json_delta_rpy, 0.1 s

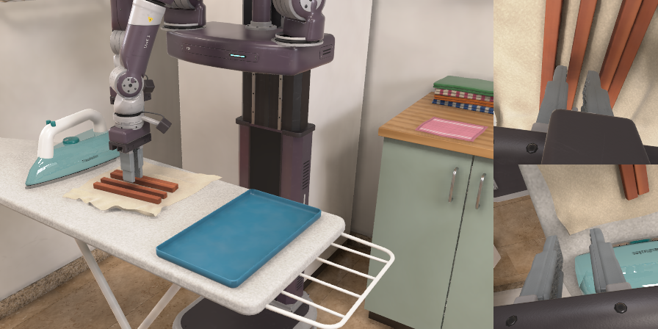R 328 -139 982, 0 0 -100, 100 -4 0, 30. L 443 -25 922, 1 -1 -100, -99 -15 -1, 19. Base. Camera 1226 852 1425, -76 -53 -38, -58 82 1

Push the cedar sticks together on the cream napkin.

{"left": {"position": {"x": 3.1, "y": 0.3, "z": -0.4}}}
